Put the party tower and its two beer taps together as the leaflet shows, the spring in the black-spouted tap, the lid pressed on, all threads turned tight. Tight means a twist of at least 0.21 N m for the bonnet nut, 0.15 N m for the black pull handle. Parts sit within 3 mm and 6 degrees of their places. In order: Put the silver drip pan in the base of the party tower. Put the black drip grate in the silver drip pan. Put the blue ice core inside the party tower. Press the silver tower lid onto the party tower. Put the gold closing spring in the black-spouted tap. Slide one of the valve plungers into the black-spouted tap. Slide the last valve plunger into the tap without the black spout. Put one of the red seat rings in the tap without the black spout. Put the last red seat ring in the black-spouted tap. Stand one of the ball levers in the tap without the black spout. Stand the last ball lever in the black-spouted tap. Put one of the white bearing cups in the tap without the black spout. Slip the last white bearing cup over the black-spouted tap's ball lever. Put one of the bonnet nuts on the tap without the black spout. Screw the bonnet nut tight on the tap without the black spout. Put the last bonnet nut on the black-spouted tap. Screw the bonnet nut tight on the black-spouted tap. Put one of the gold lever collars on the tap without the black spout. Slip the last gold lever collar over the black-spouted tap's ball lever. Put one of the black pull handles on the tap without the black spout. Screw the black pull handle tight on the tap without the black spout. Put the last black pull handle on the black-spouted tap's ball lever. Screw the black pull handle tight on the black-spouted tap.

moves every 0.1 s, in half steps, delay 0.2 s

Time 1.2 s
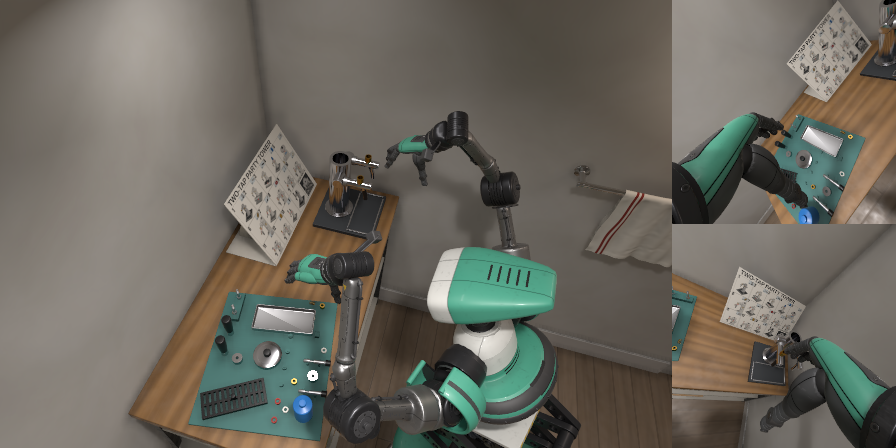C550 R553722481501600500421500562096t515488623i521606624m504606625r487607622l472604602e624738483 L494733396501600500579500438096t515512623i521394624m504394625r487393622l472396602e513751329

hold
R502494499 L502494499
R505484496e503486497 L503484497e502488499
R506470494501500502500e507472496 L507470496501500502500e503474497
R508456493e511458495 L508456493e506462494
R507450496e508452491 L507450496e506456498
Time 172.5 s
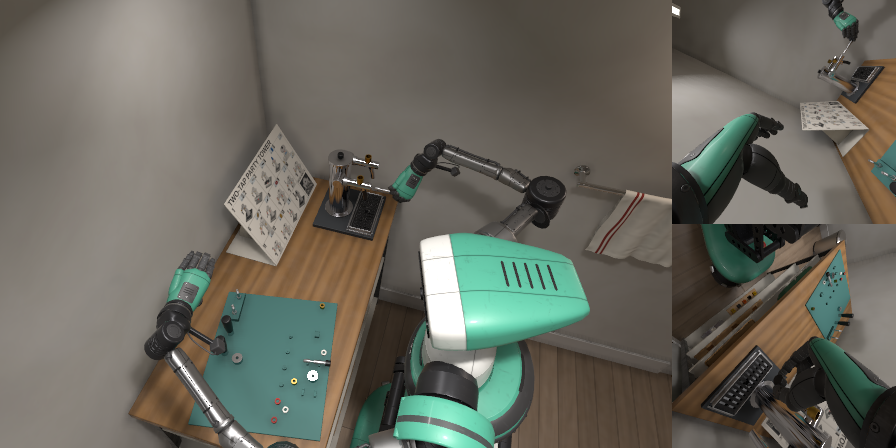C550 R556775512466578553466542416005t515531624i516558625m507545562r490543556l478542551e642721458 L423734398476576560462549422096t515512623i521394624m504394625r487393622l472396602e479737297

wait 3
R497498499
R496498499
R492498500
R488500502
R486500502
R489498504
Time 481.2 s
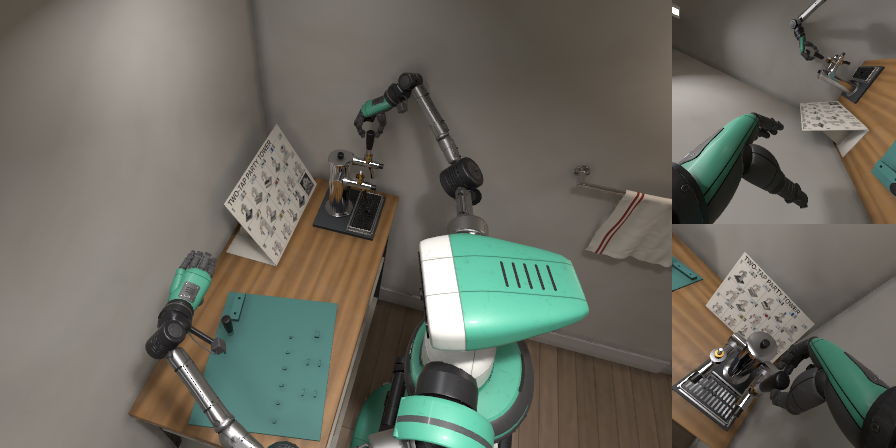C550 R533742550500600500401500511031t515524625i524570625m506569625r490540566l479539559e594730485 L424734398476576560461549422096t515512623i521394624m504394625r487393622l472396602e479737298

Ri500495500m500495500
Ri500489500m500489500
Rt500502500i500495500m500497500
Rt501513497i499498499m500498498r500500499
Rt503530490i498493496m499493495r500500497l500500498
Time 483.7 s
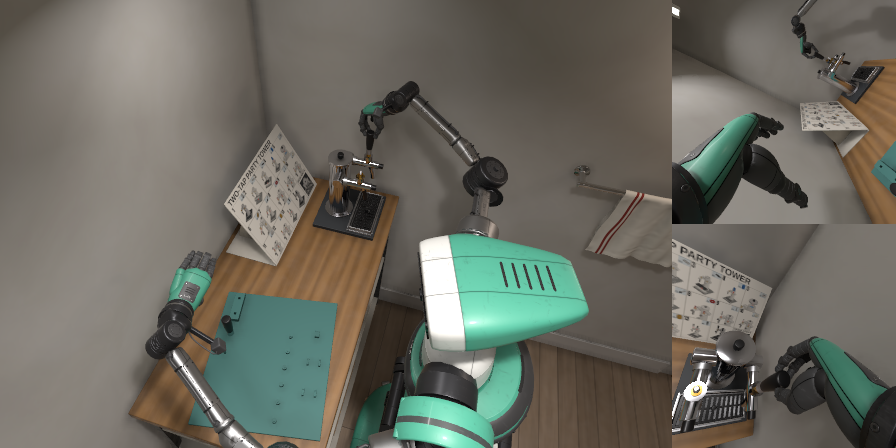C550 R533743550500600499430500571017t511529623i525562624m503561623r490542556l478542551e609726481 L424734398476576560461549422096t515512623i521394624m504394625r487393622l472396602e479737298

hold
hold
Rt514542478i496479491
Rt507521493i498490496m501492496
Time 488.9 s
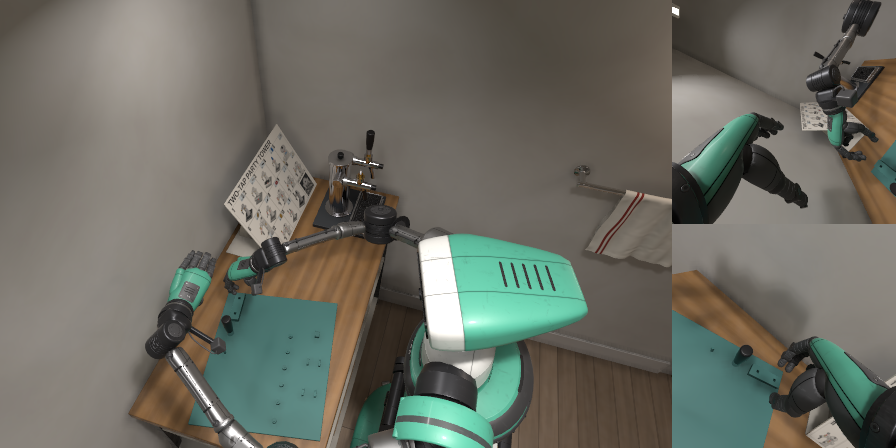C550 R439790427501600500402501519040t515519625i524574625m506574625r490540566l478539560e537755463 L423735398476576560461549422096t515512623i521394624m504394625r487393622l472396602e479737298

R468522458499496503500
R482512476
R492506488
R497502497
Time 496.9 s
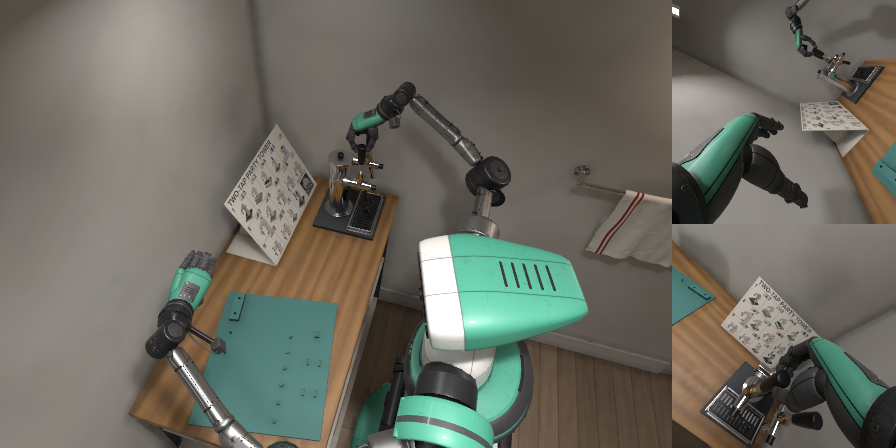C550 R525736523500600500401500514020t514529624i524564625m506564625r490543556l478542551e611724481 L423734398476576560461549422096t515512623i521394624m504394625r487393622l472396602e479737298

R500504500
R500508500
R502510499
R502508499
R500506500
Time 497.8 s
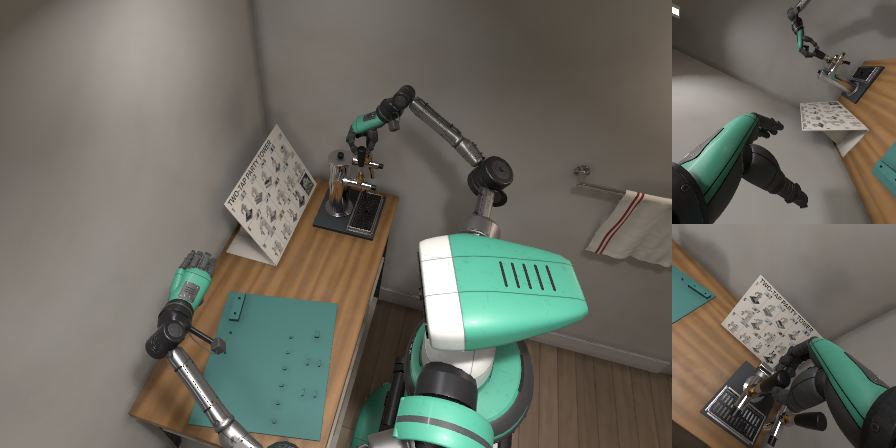C550 R525738523500600500401500514020t514529624i524564625m506564625r490543556l478542551e612724480 L423734398476576560461549422096t515512623i521394624m504394625r487393622l472396602e479737298

R501504502
R500506500
R499508498
R499508498
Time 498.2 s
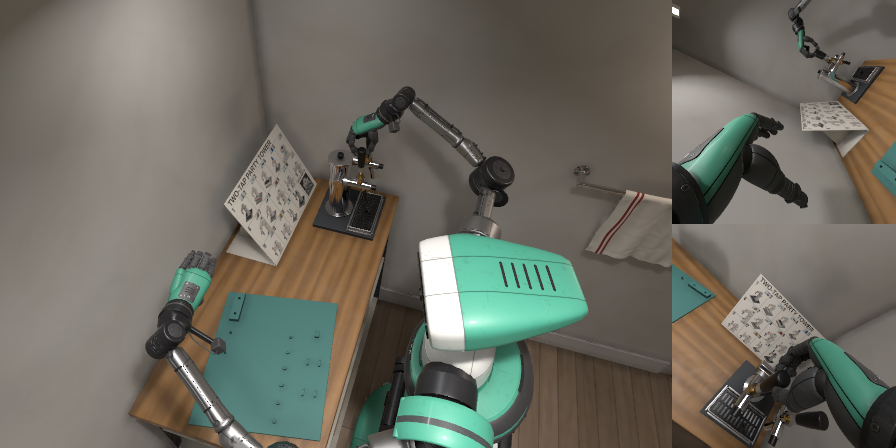C550 R525739523500600500401500514020t514529624i524564625m506564625r490543556l478542551e613724480 L424734398476576560461549422096t515512623i521394624m504394625r487393622l472396602e479737298

R500506500
hold
hold
R500500500
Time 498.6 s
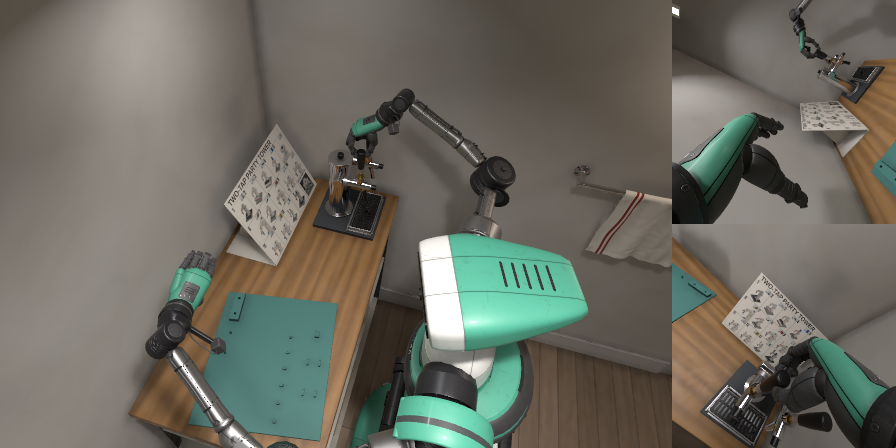C550 R525741523500600500401500514020t514529624i524564625m506564625r490543556l478542551e613724480 L424734398476576560461549422096t515512623i521394624m504394625r487393622l472396602e479737298

hold
R500498500
Rt503519495
hold
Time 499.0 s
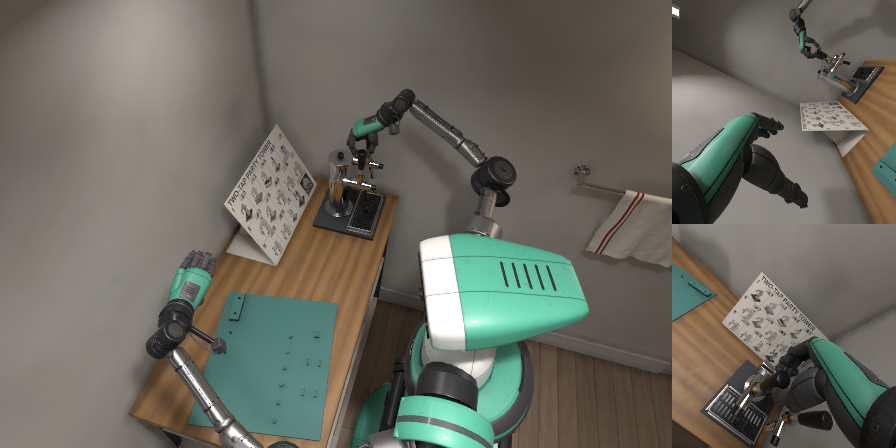C550 R525741523500600500401500514020t515528625i524563625m506563625r490543556l478542551e614723479 L424734398476576560461549422096t515512623i521394624m504394625r487393622l472396602e479737298

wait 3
Rt501512497i499495499m500496499
Rt500502500i500499500m500499500
Rt500499500i500501500m500501500
Rt500499500i500502500m500502500
Rt500499500i500502500m500502500
Rt500498500i500503500m500503500
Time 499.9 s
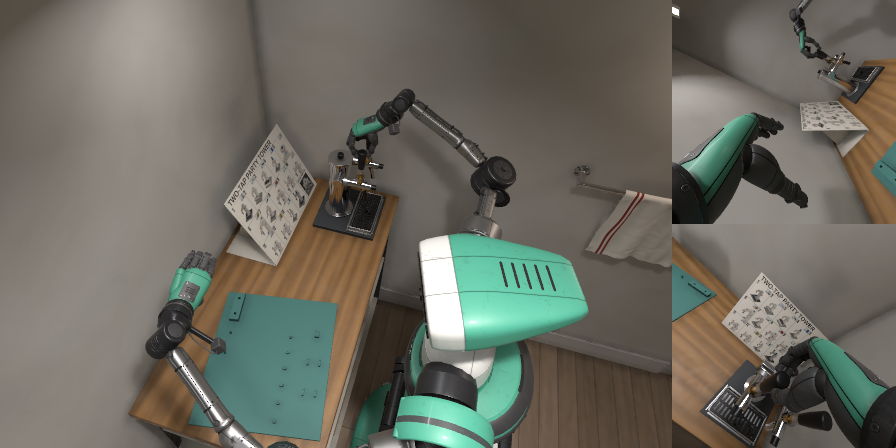C550 R525741523500600500401500514023t515526625i524564625m506564626r490543556l478542551e614723479 L424734398476576560461549422096t515512623i521394624m504394625r487393622l472396602e479737298

Rt500497500i500504500m500505500r500498502l501499502
Rt500498499r500497504l500499503
Rt500500499r500498507l501498506
Ri500501500l500499503
R506500494r500500503
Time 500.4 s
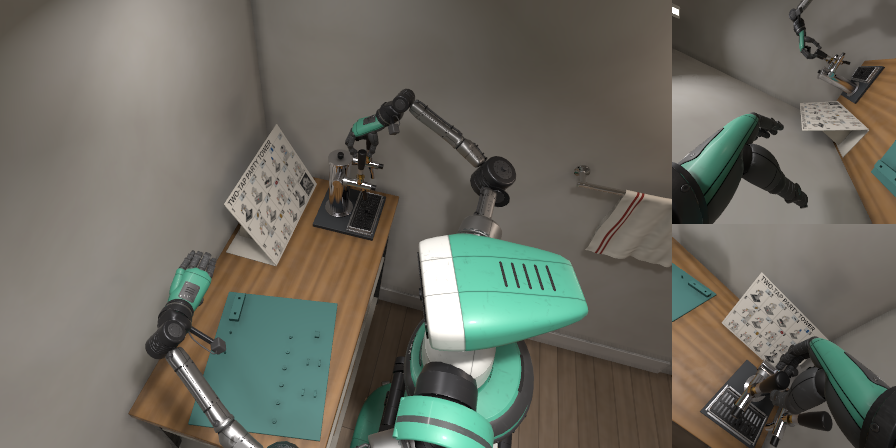C550 R525741523500600500401500514031t515523625i524568625m506569626r490541558l478541552e614723479 L423734398476576560461549422096t515512623i521394624m504394625r487393622l472396602e479737298

R519502480r500500502l500500502
R525502480r500500502
R520500504
R514502531m500494498r500500502l501500501
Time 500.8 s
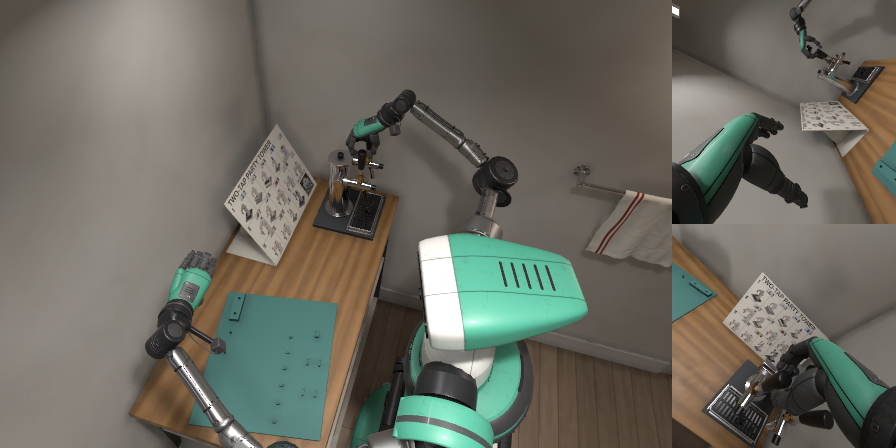C550 R526741522500600500401500514031t515523624i524569625m506570626r490540563l478540556e616723478 L423735398476576560462549422096t515512623i521394624m504394625r487393622l472396602e479737298

R515502548m500491498l501500501
R504502547i498496499m500492497
R467502527i497492499m500497499
R442500501i498492499m500501500l500499501
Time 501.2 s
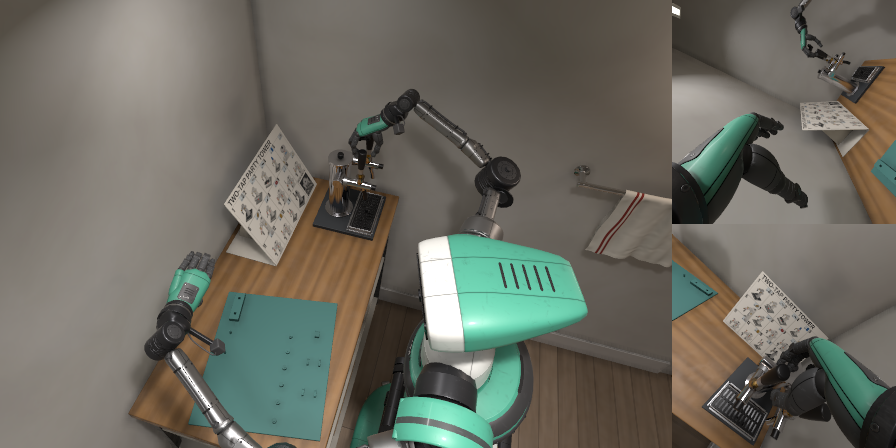C550 R528741524499600500401499513035t515523624i526575626m506573626r490540565l478540558e616723478 L423735398476576560462549422096t515512623i521394624m504394625r487393622l472396602e479737297

R454500474i500498500m500502501
R482498462i501501500
R493498456t503502500
R503498457t509504500
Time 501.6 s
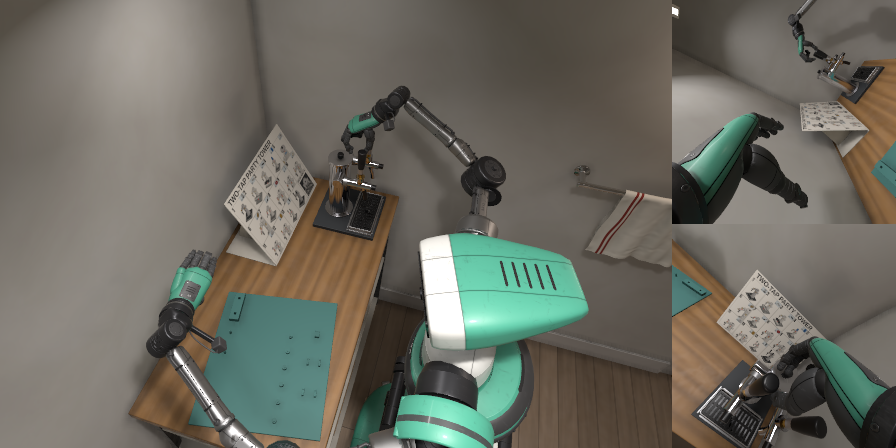C550 R522742528500600500401500514031t512522624i523568625m506569625r490540566l478539559e608726482 L424735399476576560461549422096t515512623i521394624m504394625r487393622l472396602e479737298

R533498465t512509500
R550498487t511512500
R541498519t503505500
R521500542t499500500
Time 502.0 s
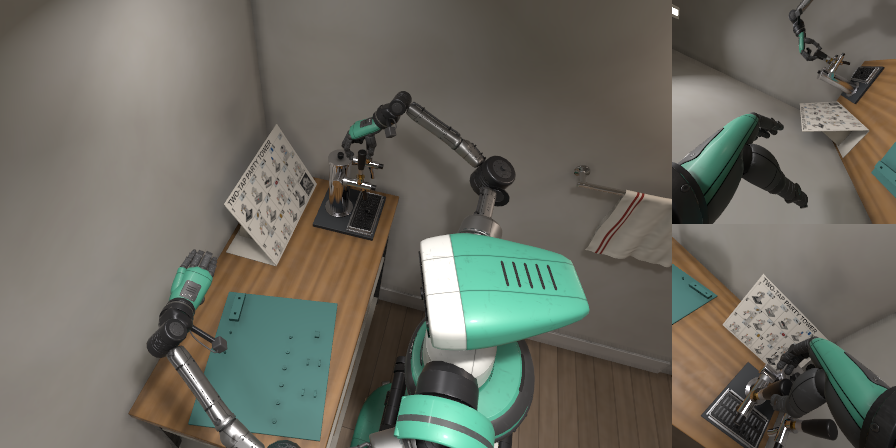C550 R523742521500600500401500514037t512518625i524570625m506569625r490540566l478539559e615723479 L424734399476576560461549422096t515512623i521394624m504394625r487393622l472396602e479737298

R517502554t497498500
R504502547m500493498
R466502525i498493499m500498499
R441500499i498493499
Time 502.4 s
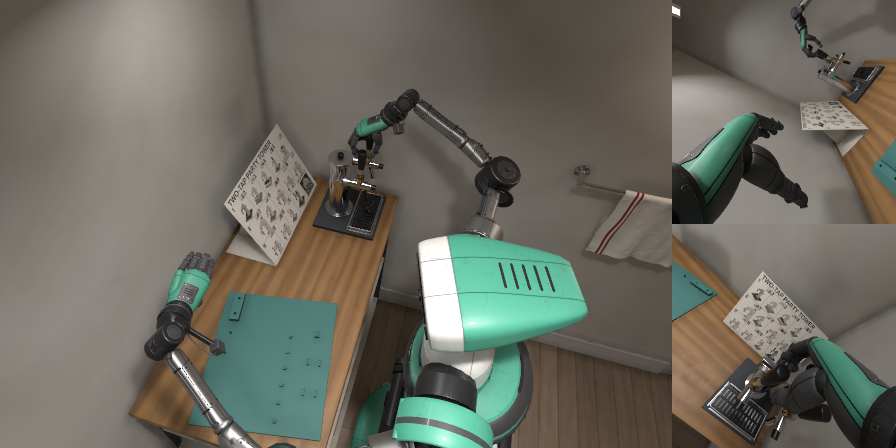C550 R528741525499600500401499513033t517525624i525576626m506571625r490540566l478539559e616722478 L423735398476576560462549422096t515512623i521394624m504394625r487393622l472396602e479737297

R456500474i499498500m500501501
R484498463i500500501
R493498456i501501500
R501498456t508504500
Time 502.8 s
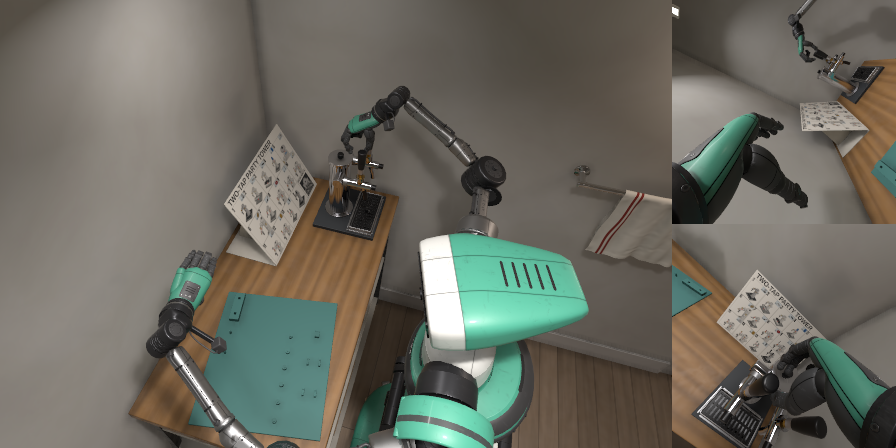C550 R522742527500600500401500514032t512522624i523568625m506569625r490540566l478539559e608725482 L424735399476576560461549422096t515512623i521394624m504394625r487393622l472396602e479737298

R531498465t511508500
R550498487t511512499
R541498519t503505500
R523500541t499500500
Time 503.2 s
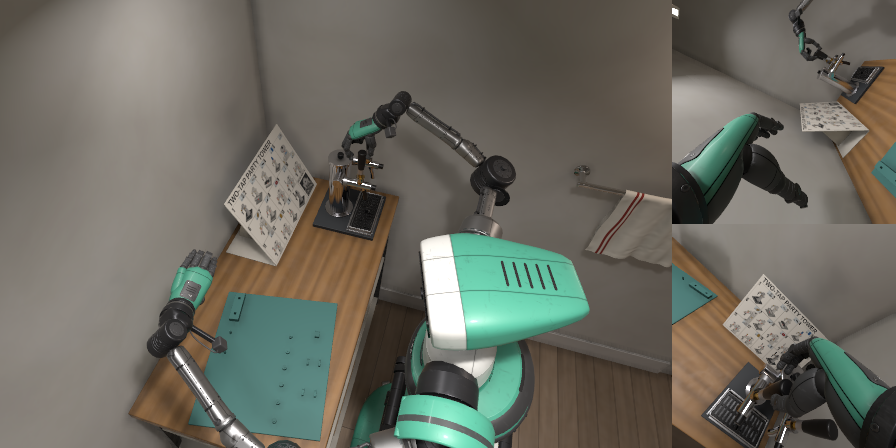C550 R524742520500600500401500514033t514521625i524569625m506570626r490540566l478539559e615722479 L424734398476576560461549422096t515512623i521394624m504394625r487393622l472396602e479737298

R517502554t497498500m499493498
R504502547m499493498
R467502527i498493500
R441500499i498493499m500501500
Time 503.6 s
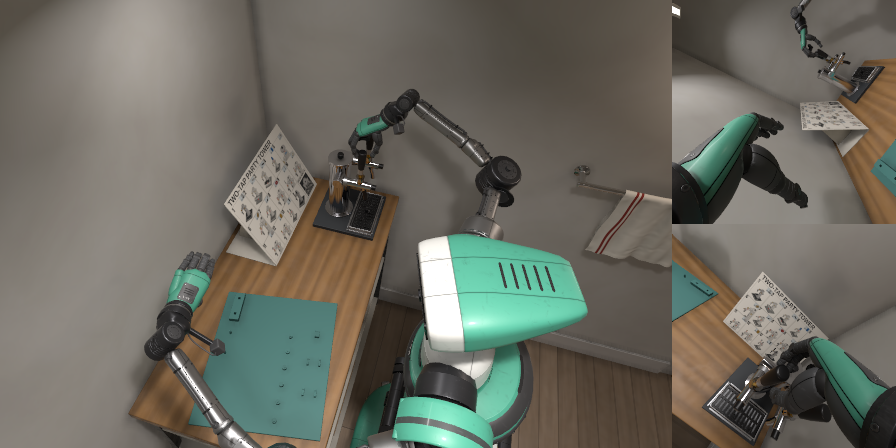C550 R528741524499600500401499513033t517525624i525574626m507573626r490540566l478539559e616722478 L423735398476576560462549422096t515512623i521394624m504394625r487393622l472396602e479737297

R457500476i499498500
R484500463i500501500
R492498454i500501500
R501498456t508504501
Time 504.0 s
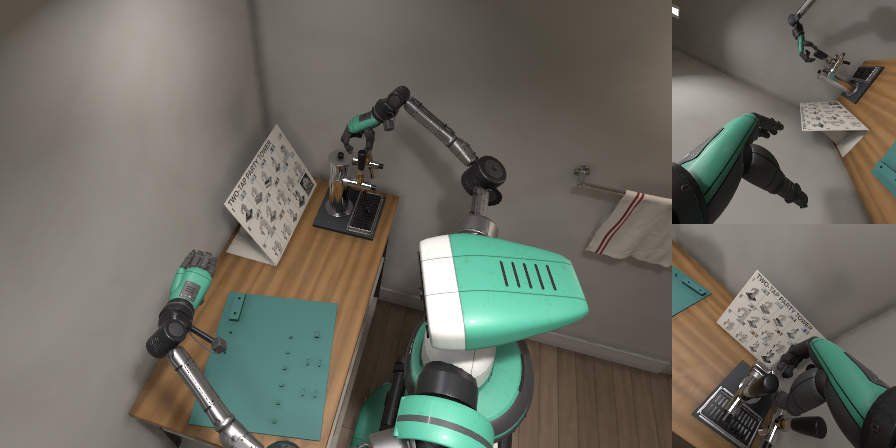C550 R522742528500600500401500514032t512522624i523568625m506570625r490540566l478539559e609725482 L424735399476576560461549422096t515512623i521394624m504394625r487393622l472396602e479737298

R531498465t511508500
R551498488t510512500
R541498519t503505499
R521500542t499500500m500498500
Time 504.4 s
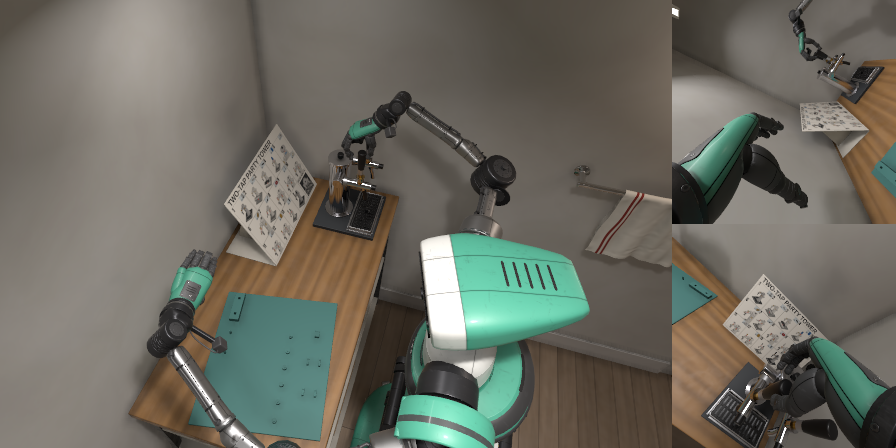C550 R523742521500600500401500514037t512518625i523569625m506570625r490540566l478539559e615722479 L424734399476576560461549422096t515512623i521394624m504394625r487393622l472396602e479737298

R518504553t497498500m500493499
R504502547i500497500m500493498
R466502525i499492499m500498499
R441500499i499493499
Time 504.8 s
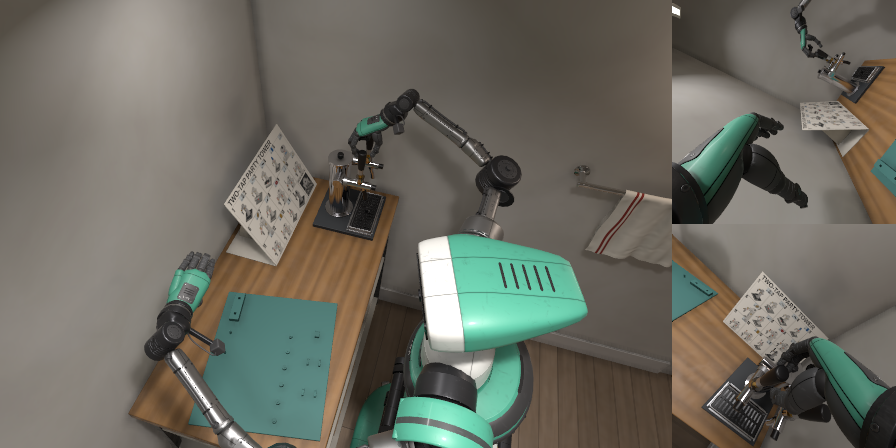C550 R528741525499600500401499513034t516525624i525576626m506571626r490540566l478539559e616721478 L423735398476576560462549422096t515512623i521394624m504394625r487393622l472396602e479737297

R457500476i500499500m500501501
R484500463
R492498454t503502500
R501498456t508504500i500501500
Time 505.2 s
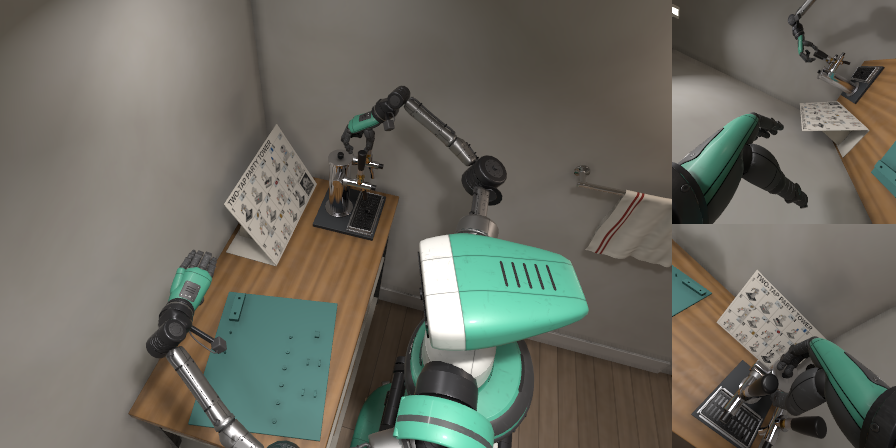C550 R522742528500600499401500514030t514523624i523568625m506569625r490540566l478539559e609725482 L424734399476576560461549422096t515512623i521394624m504394625r487393622l472396602e479737298

R531498465t512508500e547482477
R551498488t511512500e552484473
R541500519t503505500
R523500541t499500500
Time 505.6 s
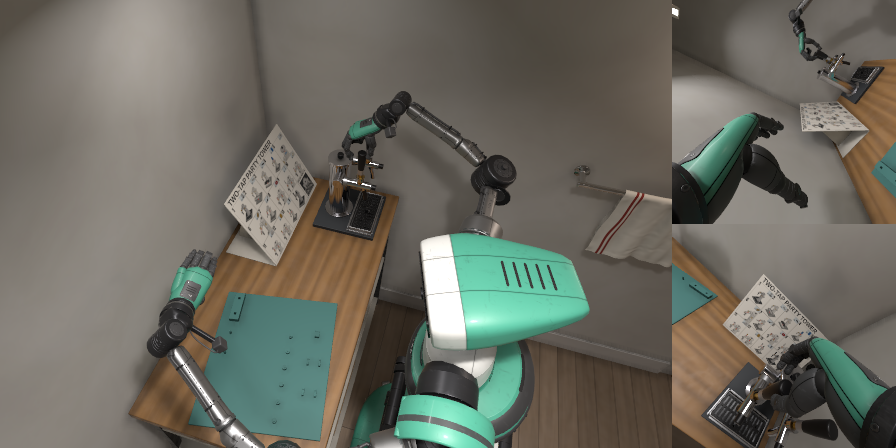C550 R523742521500600500401500514037t512518625i524570625m506570626r490540566l478539559e615722479 L424734399476576560461549422096t515512623i521394624m504394625r487393622l472396602e479737298

R518502553t497498500m499494498
R510502539m499493498
R485502500i498492499
R470500472i499491499m500499500
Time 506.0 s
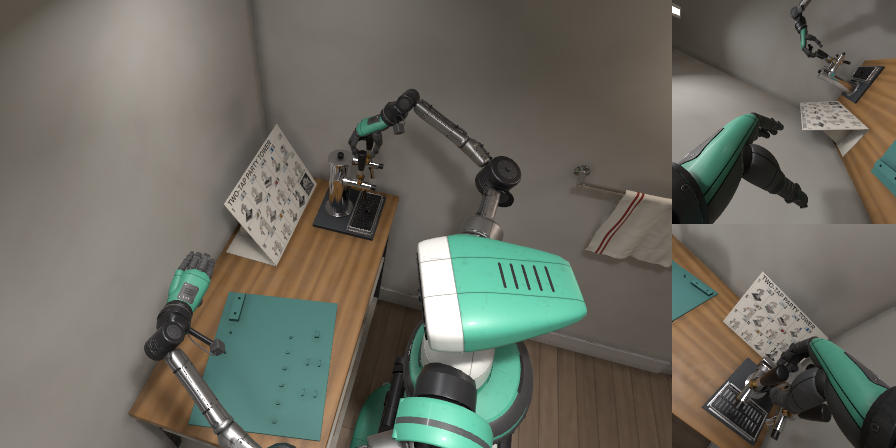C550 R528741525499600500401499513034t517525624i525577626m506571626r490540566l478539559e616722478 L423735398476576560462549422096t515512623i521394624m504394625r487393622l472396602e479738297

R477498472i499493499m500501500
R490498488i500495499
Ri500501500
hold
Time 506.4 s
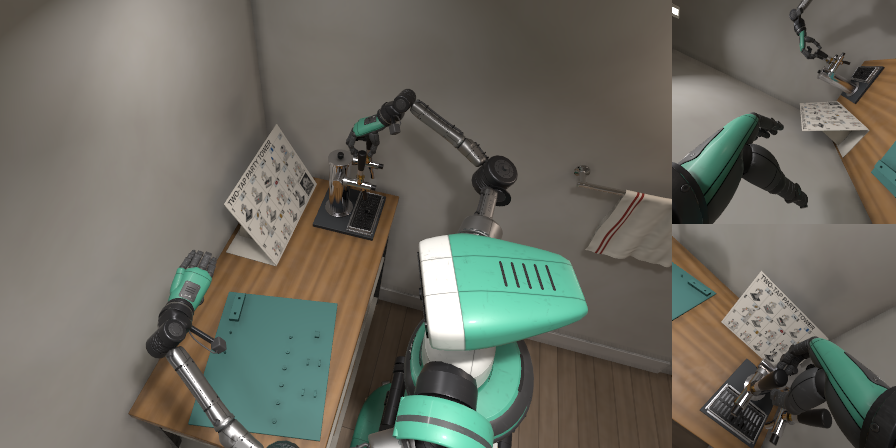C550 R526741524500600500401500514029t516524624i523568625m506569625r490540566l478539559e614723479 L424734398476576560461549422096t515512623i521394624m504394625r487393622l472396602e479738298

Ri500503501
hold
R504498492
R518498478
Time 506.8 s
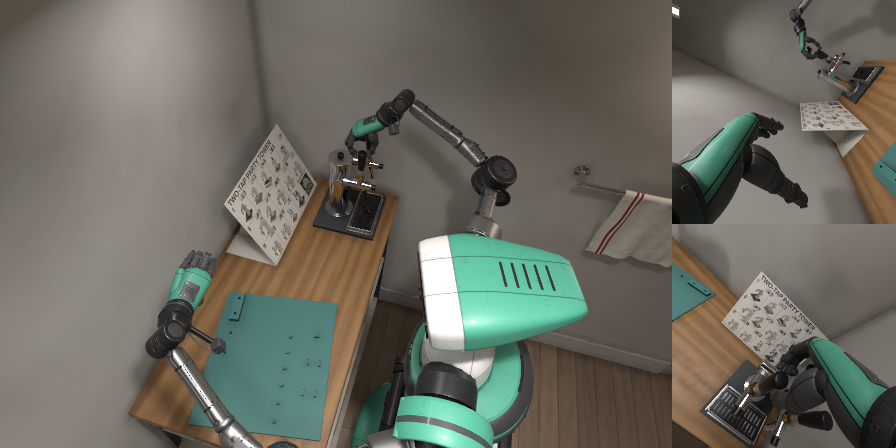C550 R525741524500600500401500514030t516524624i523569625m506570625r490540566l478539559e614723479 L424734398476576560461549422096t515512623i521394624m504394625r487393622l472396602e479738298

R525500480
R521500506
R514500531
R515500548m500492499
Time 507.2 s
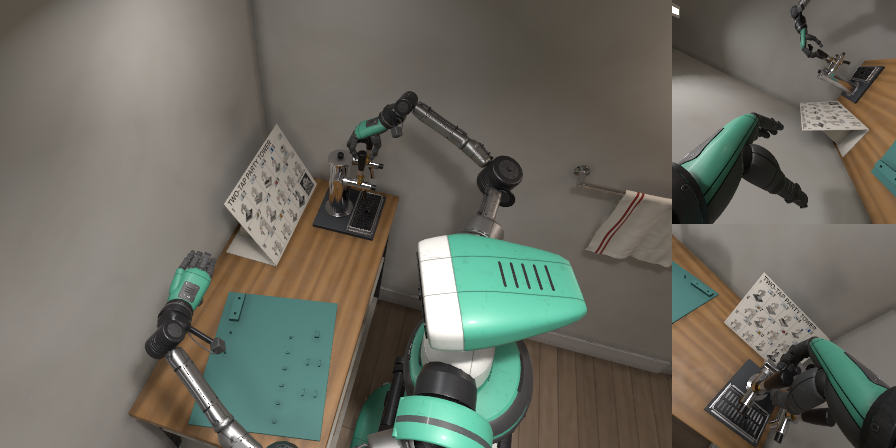C550 R527741521500600500401500514033t515524624i523570626m506575626r490540566l478539559e618721477 L423735398476576560462549422096t515512623i521394624m504394625r487393622l472396602e479738298

R503502545m500493499
R467502527i499492499m500498500
R442500501i499493498m500501500
R455500476i500498499
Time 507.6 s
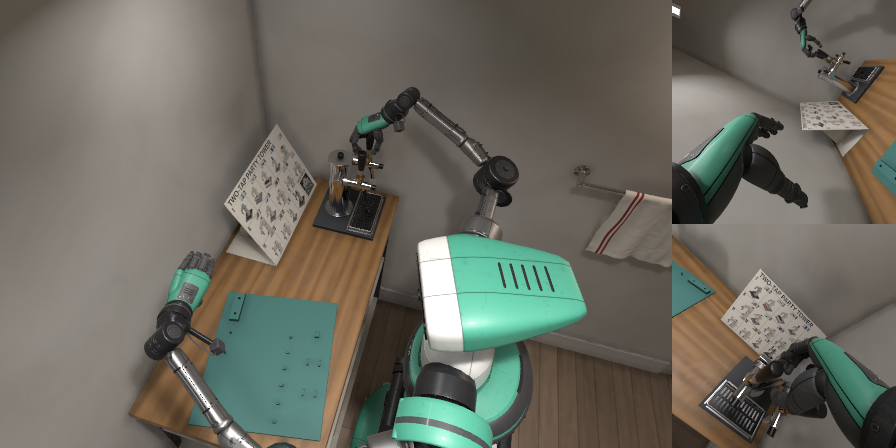C550 R529741527500600500401500514034t515524624i525576626m506570625r490540566l478539559e615722479 L423735398476576560462549422096t515512623i521394624m504394625r487393622l472396602e479738297

R482498462i500501500
R492498454
R501498456t508504500
R531498465t512509500
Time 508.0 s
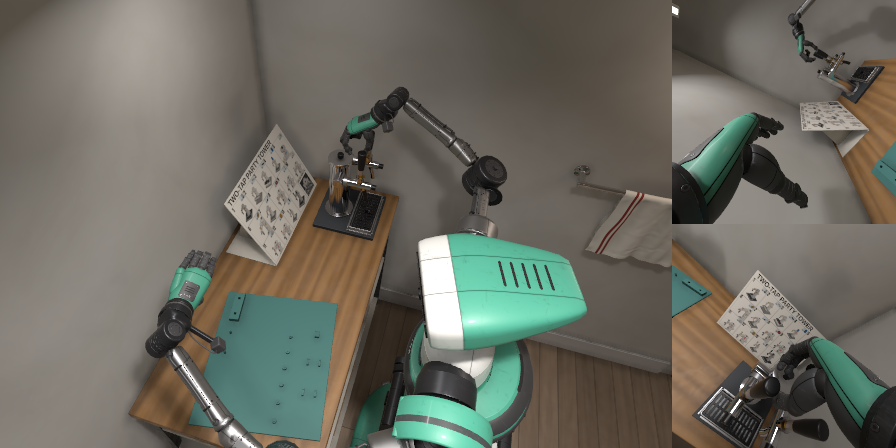C550 R521742526500600500401500514033t508520624i523568625m506570625r490540566l478539559e610725481 L423735399476576560461549422096t515512623i521394624m504394625r487393622l472396602e479738298

R550498487t512513499
R541498519t504506499
R523500541t499500500
R518502553m500494498
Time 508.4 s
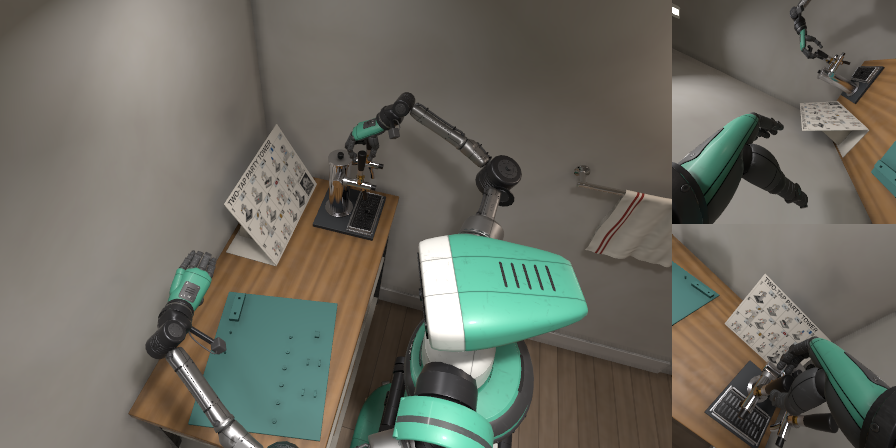C550 R525742520500600500401500514032t516523624i524570625m506570625r490540566l478539559e618721477 L424734398476576560461549422096t515512623i521394624m504394625r487393622l472396602e479738298

R504502547t497498501m500494499
R464500526i499492499
R439500500i499493499m500500501
R455500476i500499500m500501500
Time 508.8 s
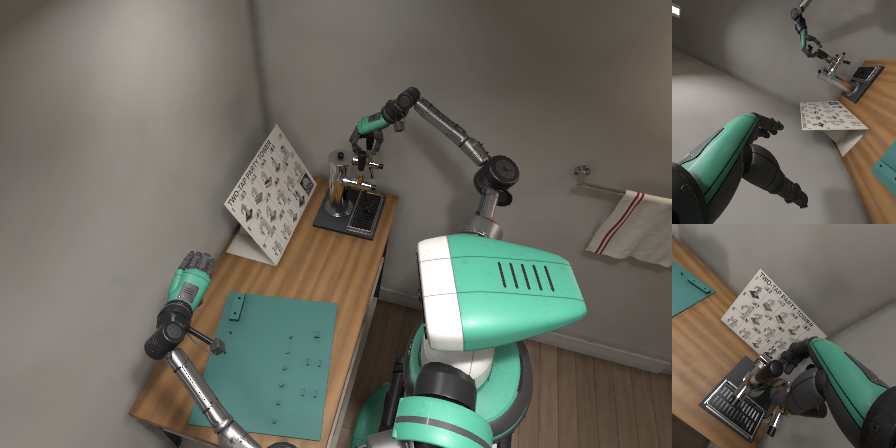C550 R529741528500600500401500514032t516524624i524574626m506570625r490540566l478539559e615722479 L423735398476576560462549422096t515512623i521394624m504394625r487393622l472396602e479738297

R484498463
R492498454
R503498455t509503500
R532498463t513507500
